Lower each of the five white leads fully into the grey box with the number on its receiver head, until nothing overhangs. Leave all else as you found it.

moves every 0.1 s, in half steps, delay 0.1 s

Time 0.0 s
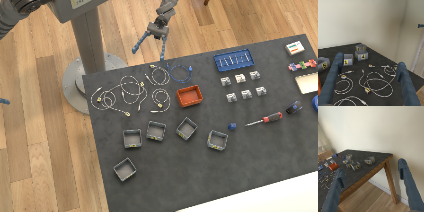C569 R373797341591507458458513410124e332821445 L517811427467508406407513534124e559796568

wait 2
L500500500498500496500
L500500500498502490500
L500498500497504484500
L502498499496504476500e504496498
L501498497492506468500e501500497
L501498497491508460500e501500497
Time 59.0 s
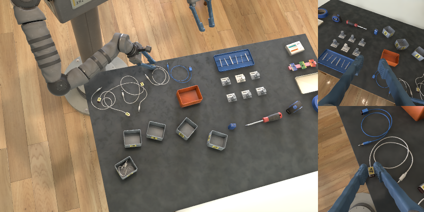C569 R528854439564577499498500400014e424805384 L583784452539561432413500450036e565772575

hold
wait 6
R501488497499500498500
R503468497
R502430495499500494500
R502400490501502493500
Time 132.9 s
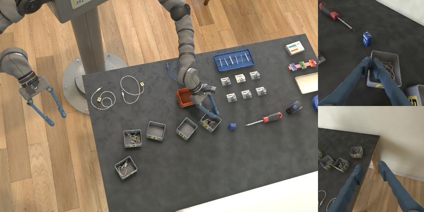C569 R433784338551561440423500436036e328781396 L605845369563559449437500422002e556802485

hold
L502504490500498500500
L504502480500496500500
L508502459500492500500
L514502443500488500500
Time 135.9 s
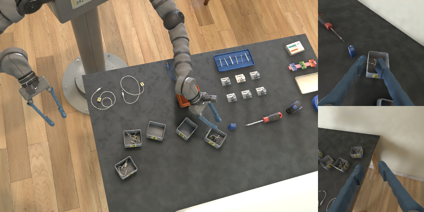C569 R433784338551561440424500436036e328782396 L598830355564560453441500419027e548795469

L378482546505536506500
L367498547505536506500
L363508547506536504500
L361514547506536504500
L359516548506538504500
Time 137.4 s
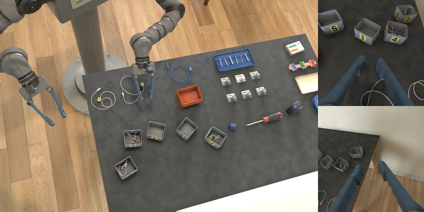C569 R433784338551562440423500436036e328781396 L513835386511571430401501486027e551815497

L360518550507538501500
L362516549507538501500
L363516551507538501500
L363514551507536501500
L368514549506534499500e462520475
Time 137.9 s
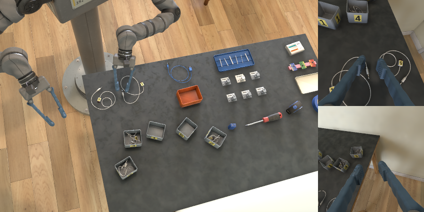C569 R433784338551562440423500436036e328781396 L484838396492574434401500513027e545819494

L382514545506532499500e461520476
L410510534506524499500
L442506522504516500500
L470504511
hold
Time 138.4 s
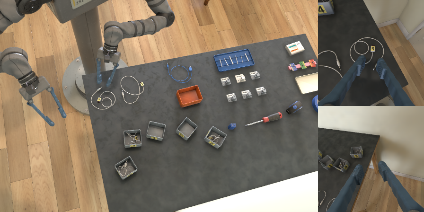C569 R433784338551562440423500436036e328781396 L466840403482577438404500528027e539822491

L496500502500502500500
L500500500
hold
hold
L497508488
L493518475
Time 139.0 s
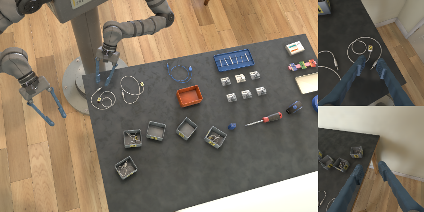C569 R433784338551562440423500436036e328781396 L465840403481577438404500529027e539822490

L488534453
L485546437
L483556433
L484558439
L487550456e475510489
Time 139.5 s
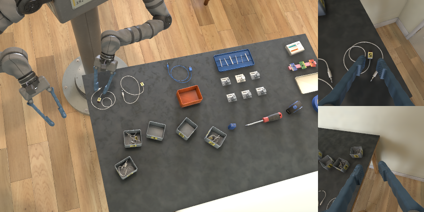C569 R433784338551562440423500436036e328781396 L463847394482577439404500529027e535822486

L492538473e481510497
L496522486
hold
hold
L500506500500500500473
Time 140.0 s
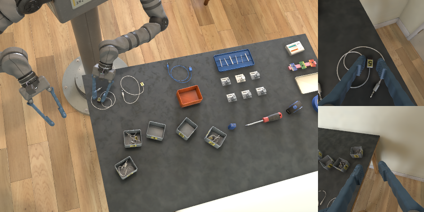C569 R433784338551561440423500436036e328781396 L461854388482576438404501529027e532823484

hold
hold
hold
hold
L498506501
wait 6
L498490501501500502500
L500468500499500503500
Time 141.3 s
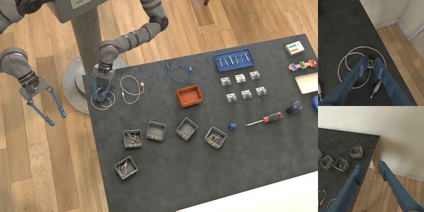C569 R433784338551561440423500436036e328781396 L461854388482576438404501529013e532823484

L503432497496500502500
L510400493492500501500
L522380486490498502500e519470474
L536374477486494504500
L551376468485492505500
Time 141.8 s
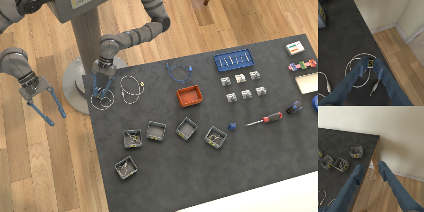C569 R433784338551562440423500436036e328781396 L462840387481574435404501529013e534819481

L561378459483490506500
L568378456483490506500e538456483
L568378456480490505500e534456483
L568378456480492505500e532456483
R503500503500498500500 L570378455479490503500e532454483
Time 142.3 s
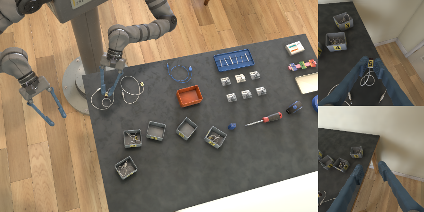C569 R433784338551561440423500436036e328781396 L476811378483564425402500522013e543809476

R518504510500494500500 L570378455479490503500e529452482
R537508523500490500500 L571378457479490503500e528452483
R565514541500482500500 L569380458480490505500e525452482
R587520557501476502500e521460460 L569380458480490505500e522452481
R601524568503470501500e547498453 L567382459481490502500e520452480
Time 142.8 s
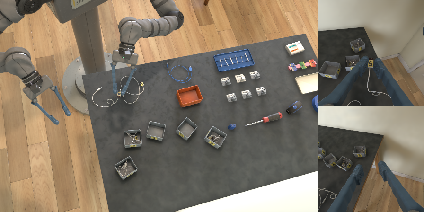C569 R440786342555562443428500431036e329776392 L491786369487552416401500515013e549798472

R607526572503468501500e574542449 L563384460481492502500e516452482
R616526577503466501500e596576450 L555380466481492502500e514448478
R620526580503464501500e610582452 L545374473481492502500e510442474
R622526581501464502500 L529366482483492501500e505434467
R620526582501464502500 L515360489485492500500e501426462
